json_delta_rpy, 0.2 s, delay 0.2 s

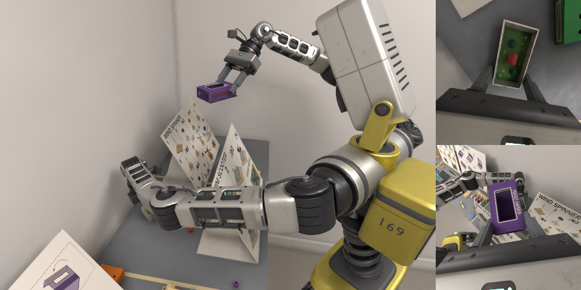R 484 67 454, 0 71 -71, 100 0 0, 61. L 563 339 20, 0 -17 -99, -100 -3 0, 64. Base. Camera -128 605 710, 66 -56 -50, -63 -77 3

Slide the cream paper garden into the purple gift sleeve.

{"right": {"grip": 0.50}, "left": {"grip": 0.49}}
